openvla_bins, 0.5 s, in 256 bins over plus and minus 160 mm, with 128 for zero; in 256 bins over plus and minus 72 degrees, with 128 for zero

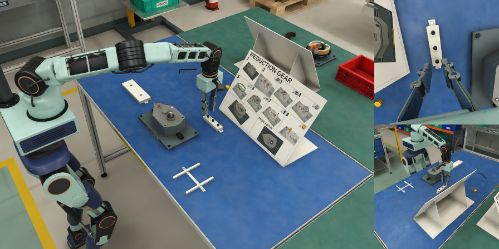R 92 -69 1556, 1 74 68, -74 46 -49, 26. Base. Camera 1057, -1 -74 -67

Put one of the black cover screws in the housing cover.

128 142 139 127 129 129 36 128 128 128
